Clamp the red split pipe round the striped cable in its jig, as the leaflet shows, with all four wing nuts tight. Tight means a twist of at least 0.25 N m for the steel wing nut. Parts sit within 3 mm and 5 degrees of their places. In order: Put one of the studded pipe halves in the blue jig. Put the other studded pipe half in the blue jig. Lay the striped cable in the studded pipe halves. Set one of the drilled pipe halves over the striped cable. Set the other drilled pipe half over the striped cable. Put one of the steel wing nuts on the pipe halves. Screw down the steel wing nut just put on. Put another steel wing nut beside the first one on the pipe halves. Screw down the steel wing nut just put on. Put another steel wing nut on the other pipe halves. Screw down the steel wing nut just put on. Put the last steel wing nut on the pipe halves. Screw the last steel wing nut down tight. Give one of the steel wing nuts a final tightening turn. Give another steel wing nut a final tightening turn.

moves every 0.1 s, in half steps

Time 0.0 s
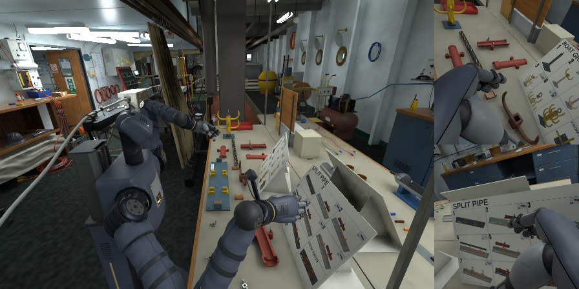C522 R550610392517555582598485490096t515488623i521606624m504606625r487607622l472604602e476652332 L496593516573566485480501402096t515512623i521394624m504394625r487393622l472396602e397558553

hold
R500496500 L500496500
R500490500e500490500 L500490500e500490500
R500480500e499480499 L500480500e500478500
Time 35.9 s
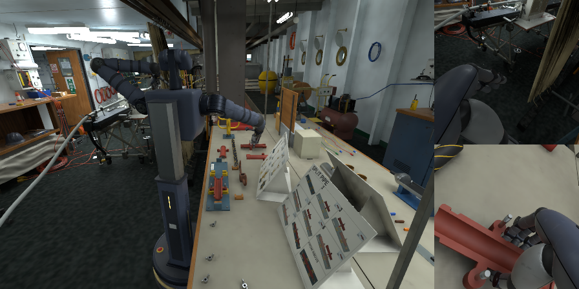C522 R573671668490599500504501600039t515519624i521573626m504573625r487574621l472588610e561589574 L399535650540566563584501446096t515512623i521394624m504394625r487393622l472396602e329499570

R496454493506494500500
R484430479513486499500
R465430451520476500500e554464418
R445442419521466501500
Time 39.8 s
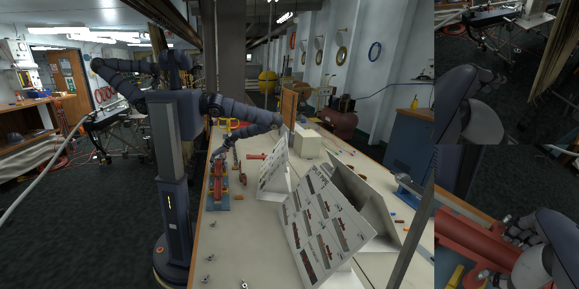C522 R497661559500599487400500501038t515519624i521572626m504572625r487573621l472588610e577578525 L399535649540566563584501446096t515512623i521394624m504394625r487393622l472396602e329499570

R499506499
R499506499
R500504500
R500504500
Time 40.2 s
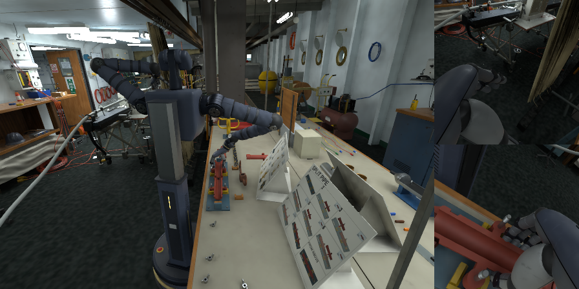C522 R497664559500599486400500500038t515519624i521572626m504572625r487573621l472588610e576579526 L399535649540566563584501446096t515512623i521394624m504394625r487393622l472396602e329499570

R500504500
R499504501
R497504500
R499506499
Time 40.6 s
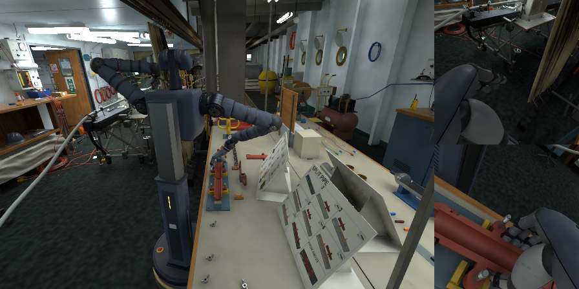C522 R497666559500599486400500500038t515519624i521572626m504572625r487573621l472588610e576581526 L399535649540566563584501446096t515512623i521394624m504394625r487393622l472396602e329499570

R500504500
R500494500
hold
hold
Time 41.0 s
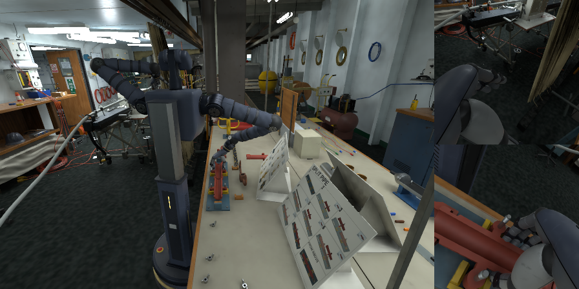C522 R497667559500599486400500500039t515519624i521572626m504572625r487573621l472588610e576581526 L399535649540566563584501446096t515512623i521394624m504394625r487393622l472396602e329499570

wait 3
R500492500
R500498500t501523495i500486497m500494498
Rt500508499i500495499m500498499r500499500l500501500
Rt500499500i500501500m500501500r500501500
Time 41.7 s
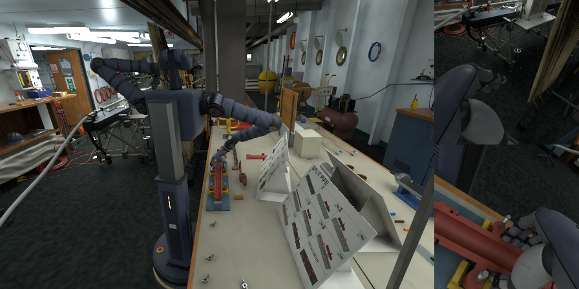C522 R497667559500599487400500500040t515518625i521573626m504573625r487573622l472588609e576581526 L399535649540566563584501446096t515512623i521394624m504394625r487393622l472396602e329499570

Rt500498500i500502500m500502500r500502500l500502499
Rt500497500i500503500m500503500r500504500l500503499
Rt500498500i500503500m500504500r500504500l500504499
Rt500491500i500512500m500511500r500511500l500510496
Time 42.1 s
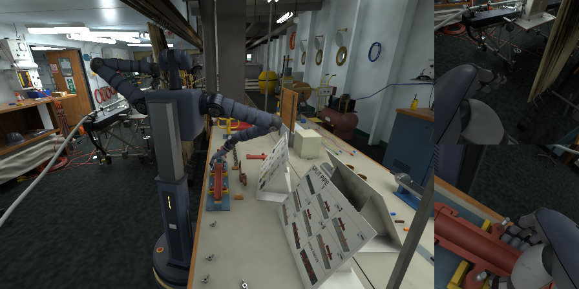C522 R497666559500599486400500500049t515513625i521577626m504577625r487578622l472592608e576581526 L398535649540566563584501446096t515512623i521394624m504394625r487393622l472396602e329499570

Rt501491499
Rt500495500i500507500l500505498
Ri500504499l500499500
Ri501502499l500496502
R500496500t500501500l500496502
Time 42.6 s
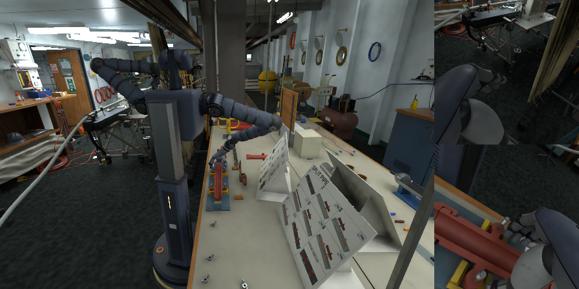C522 R497666559500599487400500500064t515507625i520586625m504586625r487586622l472596606e576581526 L398535649540566563584501446096t515512623i521394624m504394625r487393622l472396602e329499570

R500494500i501502500l500496502
R499494499l500494502
Rl500494502
R500500500
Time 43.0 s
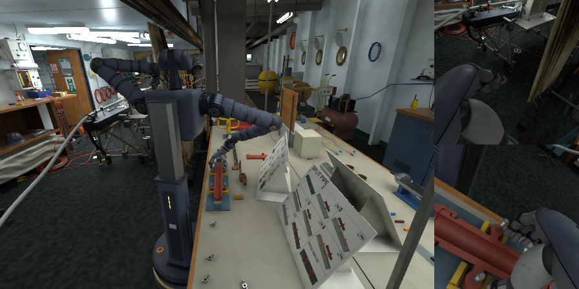C522 R497665559500599486400500500064t515508625i521588625m504586625r487586622l472589609e576580526 L398535649540566563584501446096t515512623i521394624m504394625r487393622l472396602e329499570

Ri500499500
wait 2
Ri500498500
L500504500496500496500
L501510501492500489500
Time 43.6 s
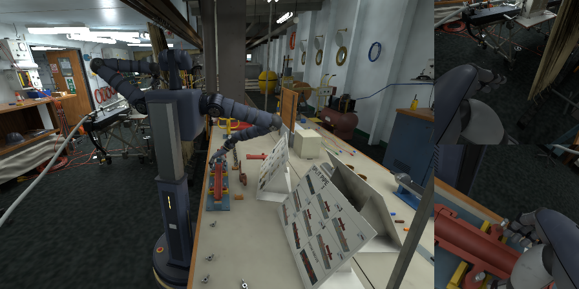C522 R497666559500599486400500500063t515508625i521586625m504586625r487586622l472588609e576580526 L399535649541567562584498446096t515512623i521394624m504394625r487393622l472396602e329500570

L506516503489502480500e489512503
L508522503483502472500e486516500
L511524503479502465500e482524504
L516524501473502456500e477530508
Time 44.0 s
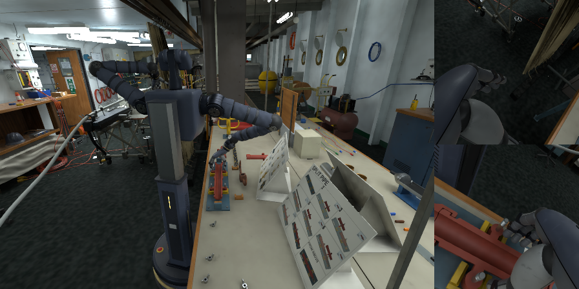C522 R497666559500599486400500500063t515508625i521586625m504586625r487586622l472588609e576580526 L402540650558563552580471447096t515512623i521394624m504394625r487393622l472396602e326503571

L523524503469500446500e475536511
L528518506466500438500e472542514
L531510508465500431500e469550517
L533498513465498422500e467556518
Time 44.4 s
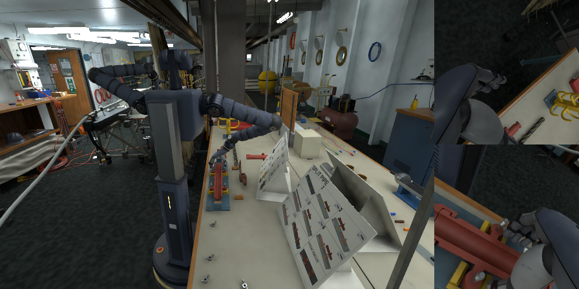C522 R497665559500599486400500500063t515508625i521586625m504586625r487586622l472588609e576580526 L409543650584539539553424462096t515512623i521394624m504394625r487393622l472396602e320512575

L530486521462494414500e469560520
Ri500500501 L521472533459490408500e470566524
L510464547458486404500e475572528
L494460565456480400500e477576528
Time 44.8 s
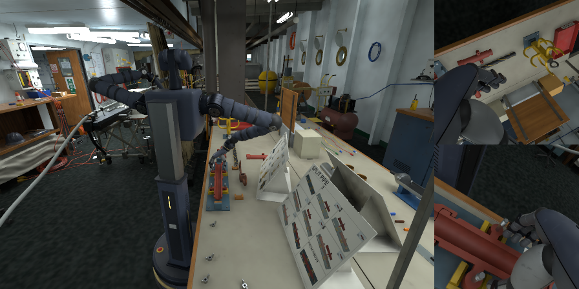C522 R497666559500599486400500500063t515508625i521586626m504586625r487586622l472588609e576580526 L413534659589486543488401493096t515512623i521394624m504394625r487393622l472396602e313526580

L476466586452474398500e483578534
L456482603446468398500e489584540
L439508617442462402500e493584538
Ri500500499 L429542627438458407500
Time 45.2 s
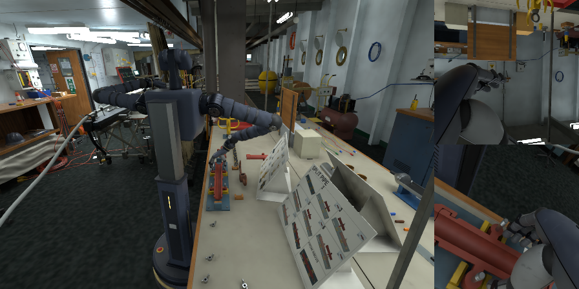C522 R497665559500599486400500500063t515508625i521586626m504586625r487586622l472588609e576580526 L401531684548457576422440515096t515512623i521394624m504394625r487393622l472396602e311544588

L426584630431454411500
Ri500501499 L429628624424452421500
L442668609418452429500
L460700585415454438500
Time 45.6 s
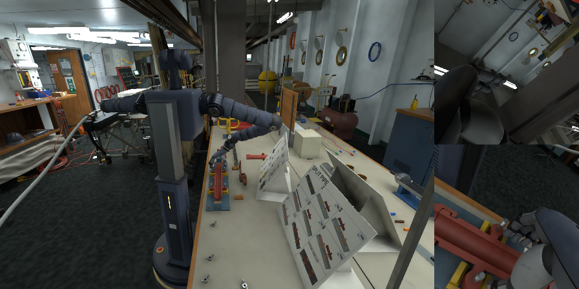C522 R497666559500599486400500500063t515508625i521586625m504586625r487586622l472588609e576580526 L385564711499498600400501499096t515512623i521394624m504394625r487393622l472396602e314562597

L482718555412458449500e531568545
L497716525412462458500e534562542
L504698501417464465500
L501664487425466470500
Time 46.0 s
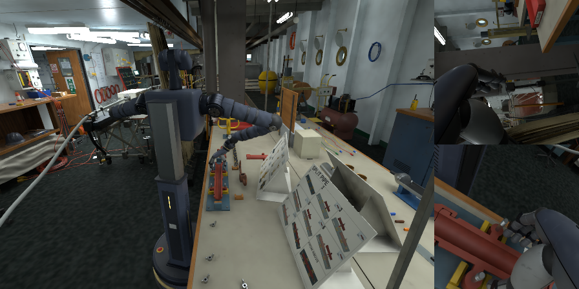C522 R497666559500599486400500500063t515508625i521586625m504586625r487586622l472588609e576580526 L383612715481561577409519463096t515512623i521394624m504394625r487393622l472396602e321576606

L497628480432468472500
L496596479441472472500
L496572479448474473500
L497556477453476476500
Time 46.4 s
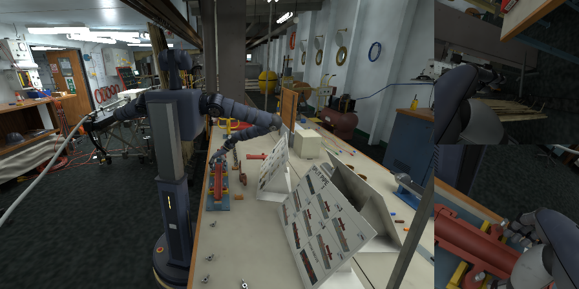C522 R497666559500599486400500500063t515508625i521586625m504586625r487586622l472588609e576580526 L382634709484591539424514437096t515512623i521394624m504394625r487393622l472396602e325580611

L501542479458478477500
L504534479462482479500
L507528479466486480500
L510520482472488483500
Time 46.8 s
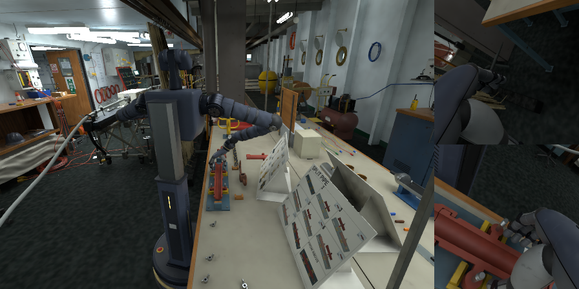C522 R497666559500599486400500500063t515508625i521586625m504586625r487586622l472588609e576580526 L384642703496599510434505425096t515512623i521394624m504394625r487393622l472396602e328583613

L510514484476490487500
L507510487482492490500
L507506490486496492500
L504504493492498494500
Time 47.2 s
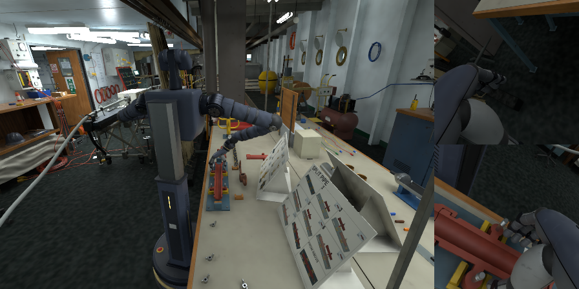C522 R497666559500599486400500500063t515508625i521586625m504586625r487586622l472588609e576580526 L386644700504600497438500421096t515512623i521394624m504394625r487393622l472396602e330584615

hold
hold
R500498500 L500502500t500499500i500501500m500501500r500501500
R500486500 L500518500t500491501i500509501m500509500r500509500l500507504
R501472501 L500538500t500489501i500513501m500512500r500512500l500509505
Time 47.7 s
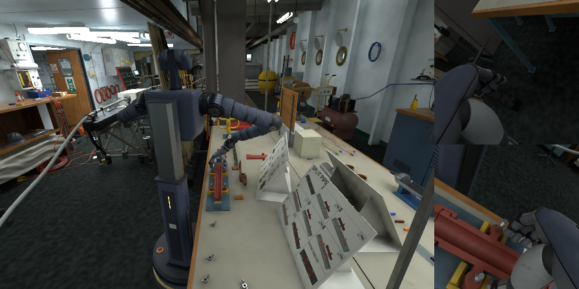C522 R497664559500599486400500500063t515508625i521586625m504586625r487586622l472588609e576580526 L386645700504600497438500421096t515510624i521397625m504396625r488396622l472397603e330585615

R504452510506504500500 L500558500500498500500t500485501i500514501m500512500r500512500l501509504
R507440521511508500500 L500570500t500487500i500512500m500512500r500512500l501510504
R513450535521518499500 L500560500t500487500i500512500m500512500r500512500l500509503
R518466547533526499500 L500540500t500487500i500511500m500512500r500512500l500510502
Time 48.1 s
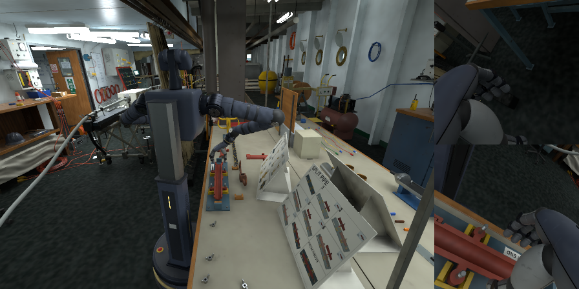C522 R499653564500600496400501508063t515508625i521586625m504586625r487586622l472588609e578571521 L386659700504600497439500421065t515493624i521414625m504412625r488412622l473410609e333590615

R523476557537532500500 L500518500t500494500i500505500m500511500r500511500
R524482564535536501500 Lt500496500i500505500m500505500r500505500l500504500
R525484568530536504500 Lt500498500m500504500r500504500l500504500
R525488568524534507500 Lm500501500l500504500
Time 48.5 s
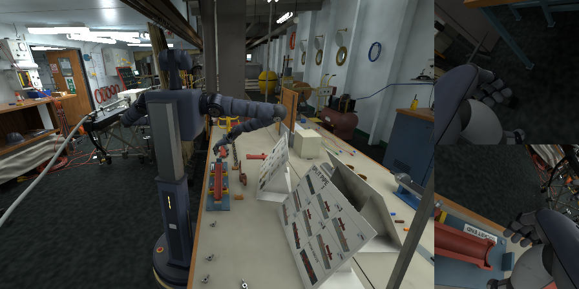C522 R504649578502598521406495533063t515508625i521586625m504586625r487586622l472588609e578564516 L386661700504600497439500421049t515485624i521422626m504422625r488421622l472417609e334592615

R524492569520534508500 Lt500489499i500506499m500503499
R523492571516534510500 Lt500498500i500502500m500501500
R520492574508534511500 Li500499500
R520490579506536511500 Lt500504500
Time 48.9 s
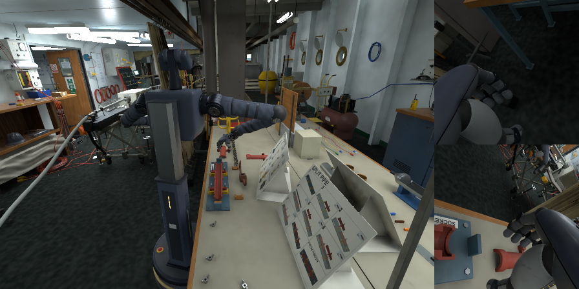C522 R509647594501595531418483555063t515508625i521586625m504586625r487586622l472588609e578567518 L386661700504600497439500421042t515481624i521425625m504423625r488423622l473420609e334592615

R516488589504540513500 Li500498500
R511486599503544514500
R500482607504550516500
R486480610506552517500e472600554
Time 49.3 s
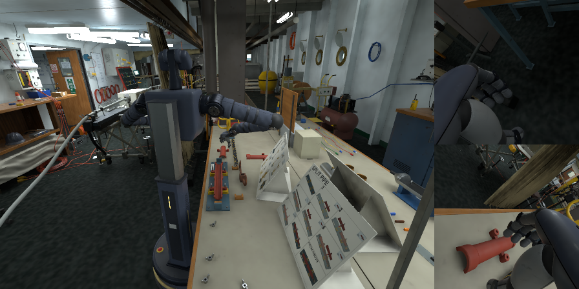C522 R511644616501594533442474578063t515508625i521586625m504586625r487586622l472588609e575581524 L386661700504600497439500421045t515483624i521423625m504423625r488423622l473420609e334592615

R477480599510546516500e463600554
R475482582513538513500e456592544
R479488552511528508500e463568528
R487494527507516504500e475540514
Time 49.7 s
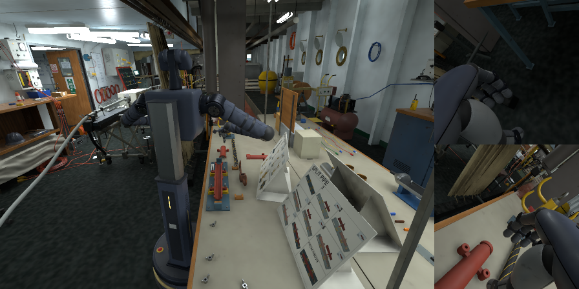C522 R506640634502592539470463588063t515508625i521586625m504586625r487586622l472588609e568599534 L386661700504600497439500421045t515483624i521423625m504423625r488423622l473420609e334592615

R494498508504506501500
hold
R500500500
hold
hold
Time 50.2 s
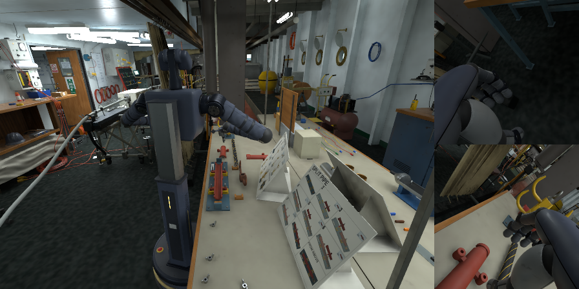C522 R506640635503591541473461588063t515508625i521586625m504586625r487586622l472588609e566602535 L386661700504600497439500421045t515483624i521423625m504423625r488423622l473420609e334591615

B499500495
B497500486
B495500476
B493500467
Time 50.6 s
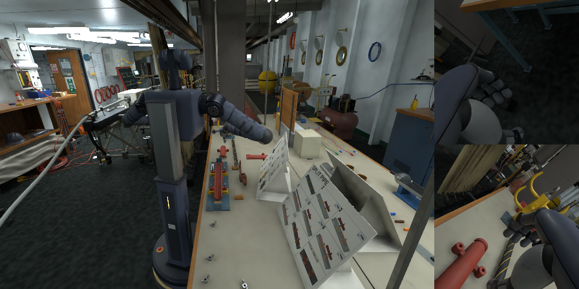C522 R509640632504591541476462589063t515508625i521586625m504586625r487586622l472588609e565602529 L392661701504600497436500423045t515483624i521423625m504423625r488423622l473420609e337591618

R503500497500502500500 L504498499 B491500458
B490500450
B488501442
L500500500 B487501436
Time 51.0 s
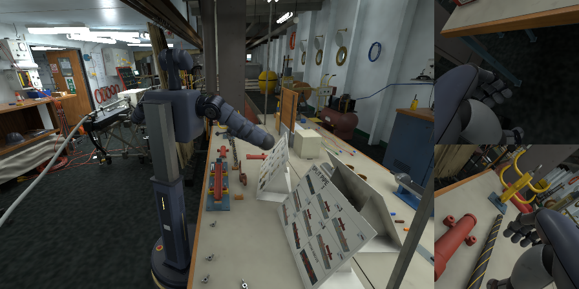C522 R522640616511591539490462592063t515508625i521586625m504586625r487586622l472588609e562602505 L416661702503600496425500433045t515483624i521423625m504423625r488423622l473420609e349592628

L501500499 B486501431
B485501428
B484501424
L500498500 B483501421
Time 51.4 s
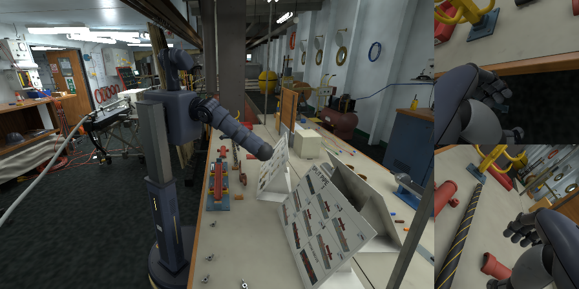C522 R535640589519591536511462592063t515508625i521586625m504586625r487586622l472588609e550602473 L452661696502600495413500452045t515483624i521423625m504423625r488423622l473420609e370592639

R500500497 B483501420
B483501421
B484501422
R499498501 B484501425
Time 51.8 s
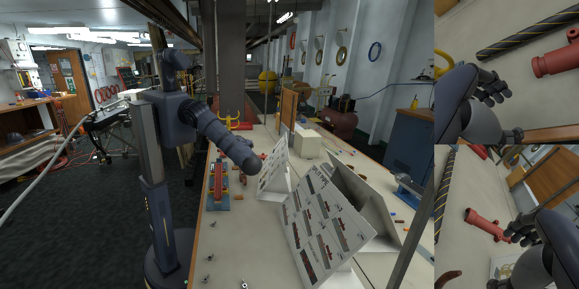C522 R543640557527591531532461586063t515508625i521586625m504586625r487586622l472588609e530602441 L488661681501600495403500474045t515483624i521423625m504423625r488423622l473420609e395592646

B485501429
B486501434
B488501439
B489501447
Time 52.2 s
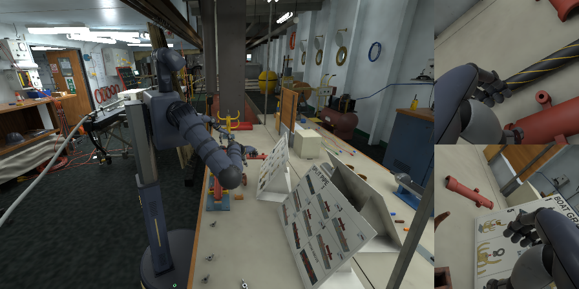C522 R544639529533591524549461578063t515508625i521586625m504586625r487586622l472588609e506602418 L515661662500600495400500495045t515483624i521423625m504423625r488423622l473420609e417592646

L499502501 B490501455
R500500503 B492501464
L497500503 B494501473
B496500482
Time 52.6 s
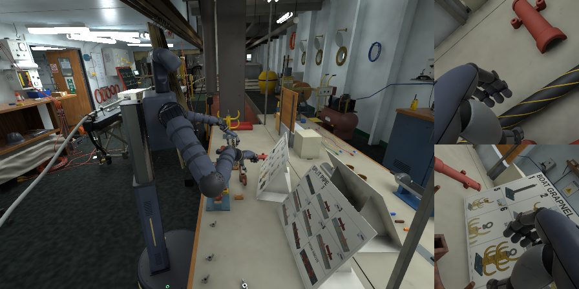C522 R541639514535591520558461572063t515508625i521586625m504586625r487586622l472588609e491602408 L528661649500600495400500506045t515483624i521423625m504423625r488423622l473420609e429592645

R500500503 L497500503 B498500491
hold
hold
hold
